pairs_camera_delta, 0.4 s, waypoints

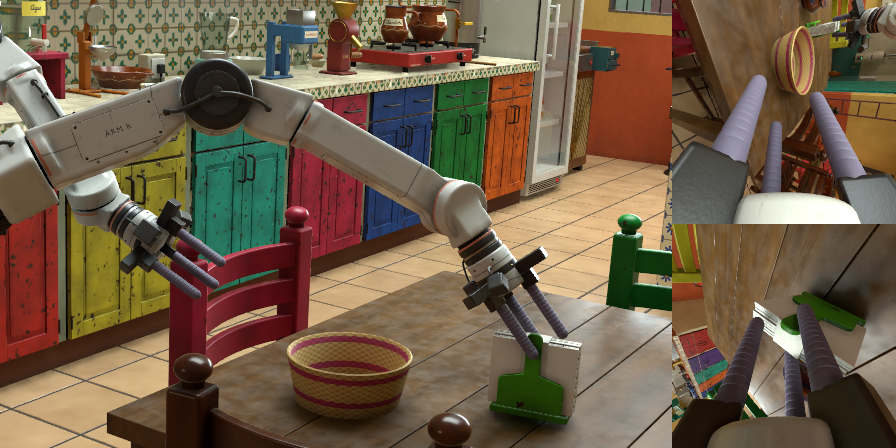R 313 177 1685, 56 83 -4, -68 43 -59, 47. L -210 91 1845, 81 56 -17, 48 -80 -35, 59. Camera 1448, 5 -97 -23

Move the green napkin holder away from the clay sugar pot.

R: position x=+1 y=-54 z=-12 rotation rx=+0.0 ry=+0.0 rz=-0.1 grip=-2 | L: position x=+0 y=+0 z=+0
